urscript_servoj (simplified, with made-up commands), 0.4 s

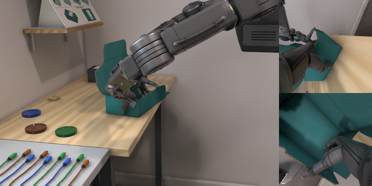R joints 80 27 -113 71 94 -64 48, 503 -147 814, -67 3 -74, 74 -5 -67, 75, tips 39 -23 95, 18 64 105, 8 66 101, -8 63 105, -23 57 91. L joints 62 34 -97 77 129 -26 -105, 538 52 803, 39 -24 -89, 19 96 -18, 3, tips 14 -29 104, 18 -44 106, 4 -45 104, -10 -44 101, -22 -46 91. Torso joints 755. Base. Camera 20 1153 1221, 37 -89 -28, -93 -37 -3
right: servoj([1.3900, 0.4676, -1.9718, 1.2416, 1.6353, -1.1250, 0.8324])
right: rq_move(18)
right: set_thumb([0.039, -0.023, 0.095])
right: set_index([0.018, 0.064, 0.105])
right: set_middle([0.008, 0.066, 0.101])
right: set_ring([-0.008, 0.063, 0.105])
right: set_little([-0.023, 0.057, 0.091])
left: servoj([1.0850, 0.6007, -1.6871, 1.3415, 2.2582, -0.4462, -1.8386])
left: rq_move(246)
left: set_thumb([0.014, -0.029, 0.104])
left: set_index([0.018, -0.044, 0.106])
left: set_middle([0.004, -0.045, 0.104])
left: set_ring([-0.010, -0.044, 0.101])
left: set_little([-0.022, -0.046, 0.091])
set_torso([0.755])
set_base([0.000, 0.000, 0.0000])

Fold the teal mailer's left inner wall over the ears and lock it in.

right: servoj([1.3785, 0.4593, -1.9655, 1.2142, 1.6530, -1.1322, 0.8090])
right: rq_move(17)
right: set_thumb([0.039, -0.024, 0.094])
right: set_index([0.018, 0.064, 0.106])
right: set_middle([0.009, 0.065, 0.101])
left: servoj([1.0320, 0.5816, -1.6413, 1.2861, 2.2742, -0.4702, -1.9017])
left: rq_move(255)
left: set_thumb([0.019, -0.068, 0.078])
left: set_index([0.015, -0.019, 0.091])
left: set_middle([0.004, -0.036, 0.100])
left: set_ring([-0.009, -0.039, 0.098])
left: set_little([-0.022, -0.044, 0.091])
